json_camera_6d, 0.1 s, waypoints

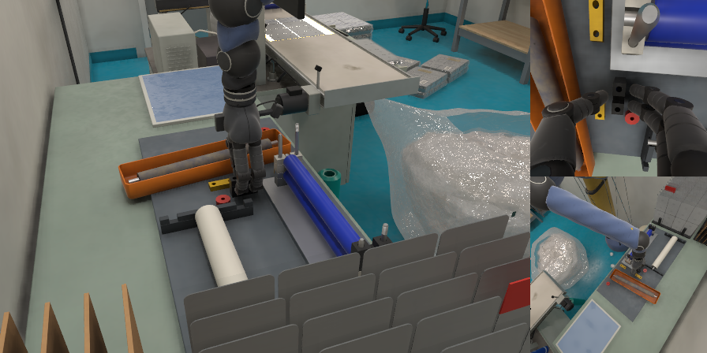R -46 2 976, 0 81 59, 32 55 -77, 33, tips 0 -29 176, 15 27 177, -15 27 178. Base. Camera 1442, -2 -84 -54
{"arm": {"position": [-0.046, 0.002, 0.976], "rotation": [0.947, -0.188, 0.261, 0.321, 0.554, -0.768], "gripper": 0.033, "thumb": [0.000, -0.029, 0.176], "index": [0.015, 0.027, 0.177], "middle": [-0.015, 0.027, 0.178]}, "base": [0.000, 0.000, 0.000]}

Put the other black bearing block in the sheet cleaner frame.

{"arm": {"position": [-0.046, 0.003, 0.977], "rotation": [0.947, -0.185, 0.263, 0.321, 0.554, -0.768], "gripper": 0.033, "thumb": [0.000, -0.029, 0.176], "index": [0.015, 0.027, 0.177], "middle": [-0.015, 0.027, 0.178]}, "base": [0.000, 0.000, -0.001]}
